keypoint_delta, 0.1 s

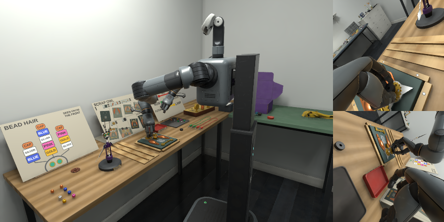R -31 460 1585, -39 90 20, -41 3 -91, 29, tips 17 15 108, 27 77 109, 6 44 74, -13 40 67. L -142 522 1271, 0 100 0, -39 0 92, 18, tips 16 -31 123, 25 -65 124, 6 -65 124, -14 -43 56. Base. Camera 1378, -1 28 96, 100 4 0

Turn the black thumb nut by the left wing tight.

R499500499499500497503500505t500500500i500500500m500499499r500500500 L499500500500500506500500496t500501500i500499500m500499500r500500500 B500500500
